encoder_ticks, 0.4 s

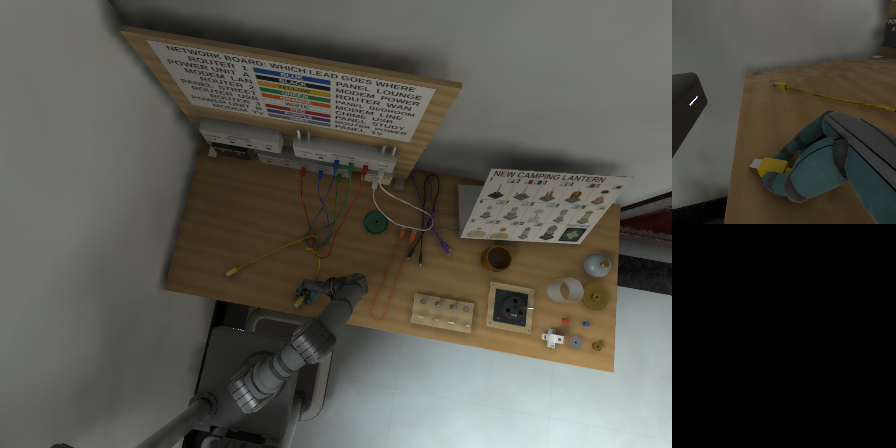R joints 42 48 7 102 30 81 -95, 308 -65 11, -65 40 -64, 52 85 0, 4, tips 13 26 104, 13 50 105, 6 37 58. Torso joints 505. Base. Camera 322 -166 1356, 19 2 -98, 18 -98 1
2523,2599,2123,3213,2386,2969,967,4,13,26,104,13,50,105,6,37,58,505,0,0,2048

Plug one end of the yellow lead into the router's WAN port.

2526,2543,2127,3231,2388,3002,986,0,13,35,102,14,41,102,6,37,55,505,0,0,2048
